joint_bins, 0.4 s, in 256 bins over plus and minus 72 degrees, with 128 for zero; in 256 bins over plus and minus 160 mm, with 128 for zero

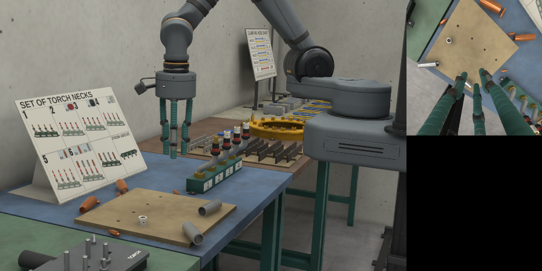R joints 20 -57 29 112 -13 46 123, 484 149 155, 0 -1 -100, 99 -13 0, 36. Torso joints 887. Base. Camera -125 1324 475, 40 -89 -21, -91 -42 3

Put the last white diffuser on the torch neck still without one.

113 132 150 112 130 120 147 71 128 128 128 128
